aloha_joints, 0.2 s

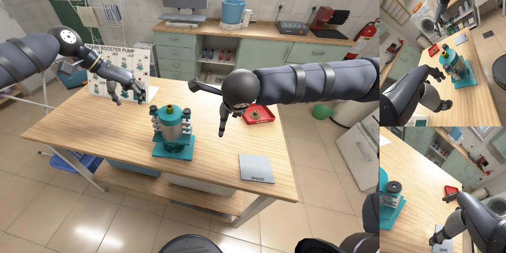R joints 107 44 -100 128 66 -97 110, 469 -168 224, 0 1 -100, 89 -46 0, 96, tips 15 -12 123, 24 104 125, 6 106 125, -10 40 66, -22 40 59. L joints 103 42 -98 78 129 -70 -55, 578 161 253, -1 0 -100, -7 100 0, 58, tips 15 -11 125, 24 -84 126, 6 -84 126, -10 -40 66, -21 -39 60. Torso joints 756. Base. Head -6 48. Camera 128 -9 586, 67 -7 -74, -11 -99 0
[1.793, 0.729, -1.710, 1.356, 2.250, -1.221, -0.958, 0.61, 0.015, -0.011, 0.125, 0.024, -0.084, 0.126, 0.006, -0.084, 0.126, -0.010, -0.040, 0.066, -0.021, -0.039, 0.060, 1.868, 0.764, -1.740, 2.241, 1.157, -1.689, 1.921, 1.00, 0.015, -0.012, 0.123, 0.024, 0.104, 0.125, 0.006, 0.106, 0.125, -0.010, 0.040, 0.066, -0.022, 0.040, 0.059, 0.756, 0.000, 0.000, 0.000, -0.110, 0.832]

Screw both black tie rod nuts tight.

[1.846, 0.839, -1.790, 1.513, 2.101, -1.012, -0.595, 1.00, 0.015, 0.012, 0.123, 0.024, -0.105, 0.124, 0.006, -0.106, 0.126, -0.010, -0.040, 0.065, -0.021, -0.039, 0.060, 1.866, 0.767, -1.744, 2.248, 1.151, -1.694, 1.921, 1.00, 0.015, -0.013, 0.123, 0.024, 0.106, 0.125, 0.006, 0.107, 0.125, -0.010, 0.040, 0.066, -0.022, 0.040, 0.059, 0.756, 0.000, 0.000, 0.000, -0.110, 0.832]
